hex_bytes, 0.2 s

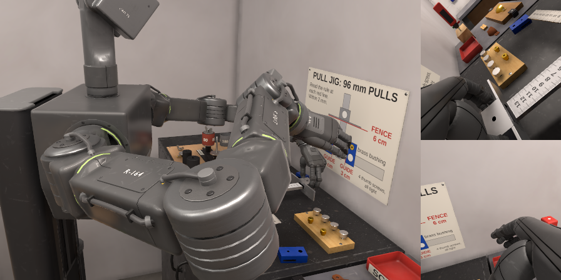R 221 236 693, 20 66 72, 97 -3 -25, 81, tips 13 -10 103, 18 89 104, 3 90 105, -11 90 102, -24 88 86. L 318 494 1044, -1 100 1, -31 -1 95, 38, tips 13 -15 104, 20 -65 105, 6 -66 105, -8 -35 47, -18 -35 42. Base. Camera 561, 1 33 95, 100 -2 0

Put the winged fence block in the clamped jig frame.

80080080080080080000080080080080080080080080080080080080080080080083580280A800800800B55800800800800800800800800800800800800800800800800800800
